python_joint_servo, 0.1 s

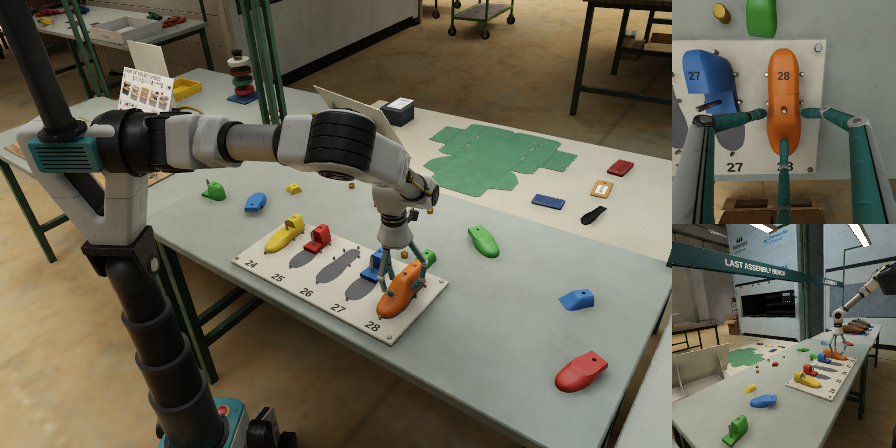R joints 63 117 -106 103 -87 46 -47, 150 -622 60, 2 -2 -100, -87 -49 -1, 56, tips 0 -37 199, 32 19 199, -26 15 198. Torso joints 492. Base. Camera -852 -715 954, 80 19 -57, 16 -98 -10
arm.servo_j([1.099, 2.049, -1.857, 1.791, -1.511, 0.809, -0.812])
arm.gripper.move(0.056)
arm.move_thumb(0.000, -0.037, 0.199)
arm.move_index(0.032, 0.019, 0.199)
arm.move_middle(-0.026, 0.015, 0.198)
torso.move(0.492)
base.move(0.000, 0.000, 0.000)

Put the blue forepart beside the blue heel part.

arm.gripper.move(0.059)
arm.move_thumb(0.000, -0.036, 0.199)
arm.move_index(0.031, 0.018, 0.199)
arm.move_middle(-0.031, 0.018, 0.199)
